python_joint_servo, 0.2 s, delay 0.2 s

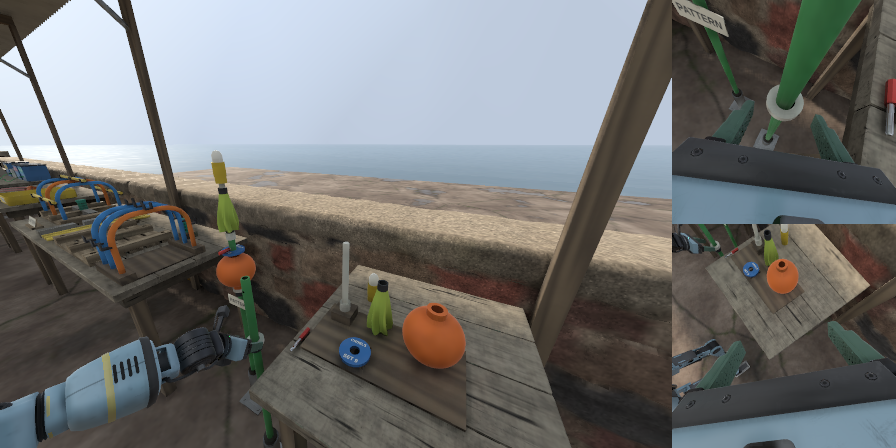R joints 13 134 33 90 -30 67 -42, 523 -290 492, 36 46 -81, 86 -50 10, 110. L joints 43 64 -30 95 -149 38 45, 576 501 5, 73 11 -68, 15 -99 1, 76. Torso joints 380. Base. Head 24 20. Camera 209 38 583, 86 38 -34, 41 -91 0
right.servo_j([0.222, 2.339, 0.578, 1.568, -0.519, 1.174, -0.730])
right.gripper.move(0.110)
left.servo_j([0.744, 1.116, -0.531, 1.657, -2.594, 0.668, 0.778])
left.gripper.move(0.076)
torso.move(0.380)
base.move(0.000, 0.000, 0.000)
head.move(0.419, 0.349)

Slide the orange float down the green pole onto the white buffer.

left.servo_j([0.632, 1.257, -0.463, 1.912, -2.580, 0.744, 0.873])
